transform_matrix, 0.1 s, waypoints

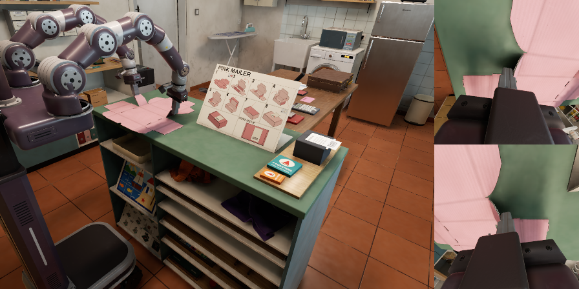R 553 -138 43, -1 20 -98, 1 -98 -20, 0. L 549 160 42, 1 -20 -98, 1 -98 20, 0. Base. Camera -267 -1028 551, 69 52 -50, 62 -78 4
right matrix: 1.000 0.013 -0.011 0.553 0.015 -0.979 0.201 -0.138 -0.008 -0.201 -0.980 0.043; gripper: 0.000
left matrix: 1.000 0.007 0.009 0.549 0.009 -0.979 -0.202 0.160 0.008 0.202 -0.979 0.042; gripper: 0.000
base: 0.000 0.000 0.000

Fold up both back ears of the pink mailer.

right matrix: 1.000 0.011 -0.009 0.556 0.013 -0.978 0.206 -0.116 -0.007 -0.206 -0.978 0.052
left matrix: 1.000 0.006 0.007 0.552 0.007 -0.978 -0.208 0.138 0.005 0.208 -0.978 0.052
base: 0.000 0.001 0.000
